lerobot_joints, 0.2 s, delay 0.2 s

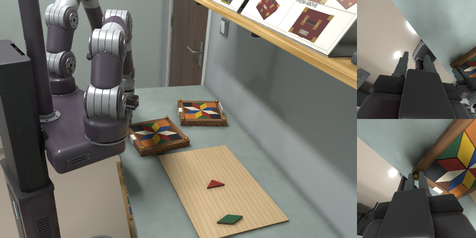R joints -52 27 41 85 0 27 15, 301 116 55, 0 0 -100, 61 -79 0, 15. L joints 35 19 11 122 1 27 -18, 325 370 159, 1 0 -100, 30 -95 1, 42. Torso joints 773. Base. Camera -314 -972 756, 56 67 -48, 79 -61 6
{"right_j1.pos": -51.8, "right_j2.pos": 27.1, "right_j3.pos": 41.2, "right_j4.pos": 84.5, "right_j5.pos": -0.4, "right_j6.pos": 27.1, "right_j7.pos": 14.6, "right_grip.pos": 16, "left_j1.pos": 34.6, "left_j2.pos": 19.0, "left_j3.pos": 10.7, "left_j4.pos": 122.5, "left_j5.pos": 1.0, "left_j6.pos": 27.2, "left_j7.pos": -18.2, "left_grip.pos": 45, "t1.pos": 772.6, "forward.pos": 0.0, "left.pos": 0.0, "turn_left.pos": 0.0}

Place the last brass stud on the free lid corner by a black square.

{"right_j1.pos": -51.7, "right_j2.pos": 28.3, "right_j3.pos": 41.5, "right_j4.pos": 83.8, "right_j5.pos": -0.4, "right_j6.pos": 26.3, "right_j7.pos": 14.5, "right_grip.pos": 10, "left_j1.pos": 34.6, "left_j2.pos": 19.0, "left_j3.pos": 10.7, "left_j4.pos": 122.4, "left_j5.pos": 1.0, "left_j6.pos": 27.2, "left_j7.pos": -18.2, "left_grip.pos": 45, "t1.pos": 772.6, "forward.pos": -0.1, "left.pos": 0.2, "turn_left.pos": 0.0}
